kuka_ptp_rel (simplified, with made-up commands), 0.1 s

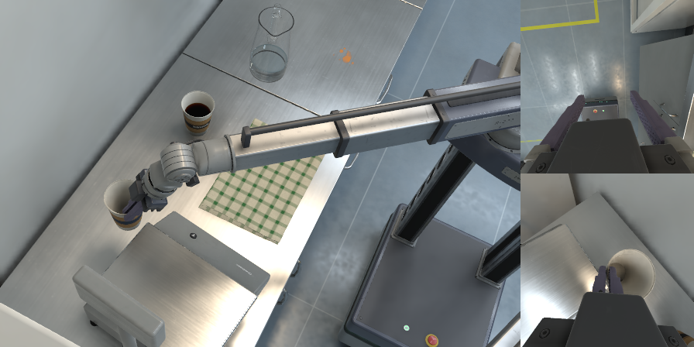R joints 48 196 198 -6 -64 -1, 637 -854 223, 23 -40 -89, -72 -68 12, 5. L joints -24 203 203 0 -90 24, 788 -154 198, 0 0 -100, 0 -100 0, 80. Torso joints 858. Camera 1111 -450 1434, -50 -14 -85, -44 89 11

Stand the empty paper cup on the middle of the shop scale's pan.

R: PTP_REL {A1 -1.36, A2 -3.0, A3 -3.0, A4 0.15, A5 0.00, A6 0.53}
R: GRIP(5.5)
